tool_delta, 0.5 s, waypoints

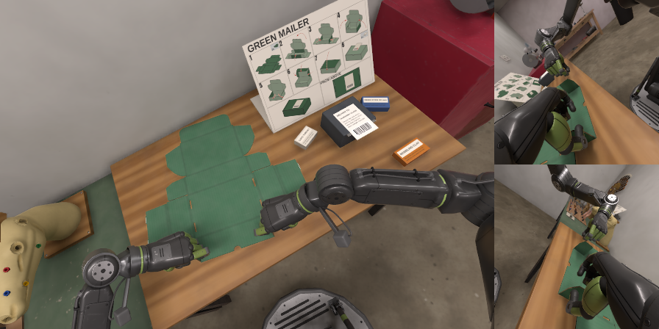R -38 650 138, -20 98 -5, -95 -20 -25, 17, tips 17 24 106, 17 69 108, 6 43 74, -10 40 66, -21 39 59. L -245 653 72, 20 98 6, -92 21 -32, 16, tips 17 -25 106, 17 -68 107, 6 -43 74, -10 -40 66, -21 -39 60. Base. Camera 729, -15 88 46, 99 17 0

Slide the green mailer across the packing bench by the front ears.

R455505526511500500493t501504500i500496500m500500500r500500500l500500500 L453518521489500501499t500498500i500501500m500499500r500499499l500500500 B500500500
